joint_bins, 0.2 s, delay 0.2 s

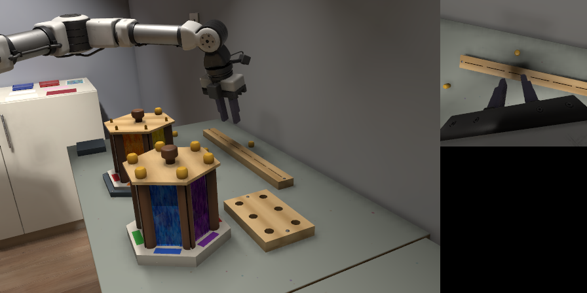R joints -54 96 94 88 98 81 112, 844 129 102, 21 14 -97, 55 -84 0, 30. Torso joints 624. Base. Camera 551 -798 388, 25 90 -35, 96 -29 -5

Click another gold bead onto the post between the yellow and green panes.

136 121 132 111 131 121 135 70 128 128 128 128
